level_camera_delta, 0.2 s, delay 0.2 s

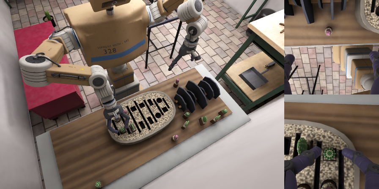R -88 747 192, 27 82 -50, -89 1 -46, 35, tips 0 -26 146, 0 26 147. L 234 635 524, 0 100 0, -89 0 -46, 126, tips 0 75 146, 0 -74 147. Base. Camera 872, 2 89 46, 100 -3 0

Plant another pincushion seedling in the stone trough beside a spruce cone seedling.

R474467435496512499501t500500500i500500500 L500500500 B500500500
